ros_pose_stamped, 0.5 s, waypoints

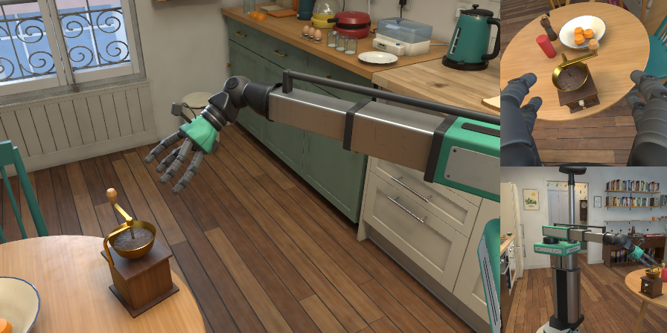R 152 858 1005, -63 51 -58, 70 69 -16, 119, tips 18 -67 147, 18 67 147, -18 68 147, -18 -68 147. Camera -544 415 1500, 81 28 -52, 31 -95 -2
pose: {position: {x: 0.1521, y: 0.8581, z: 1.0051}, orientation: {x: -0.377, y: -0.804, z: -0.111, w: 0.446}}
gripper: {position: 0.1188}
thumb: {thumb_x: 0.0182, thumb_y: -0.0674, thumb_z: 0.1468}
index: {index_x: 0.0184, index_y: 0.0674, index_z: 0.1469}
middle: {middle_x: -0.0184, middle_y: 0.0682, middle_z: 0.1470}
ring: {ring_x: -0.0184, ring_y: -0.0683, ring_z: 0.1470}

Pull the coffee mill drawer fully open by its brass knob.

pose: {position: {x: 0.1539, y: 0.8319, z: 0.9660}, orientation: {x: -0.274, y: -0.890, z: -0.093, w: 0.351}}
gripper: {position: 0.0857}
thumb: {thumb_x: 0.0183, thumb_y: -0.0540, thumb_z: 0.1469}
index: {index_x: 0.0184, index_y: 0.0459, index_z: 0.1470}
middle: {middle_x: -0.0184, middle_y: 0.0468, middle_z: 0.1471}
ring: {ring_x: -0.0184, ring_y: -0.0463, ring_z: 0.1470}
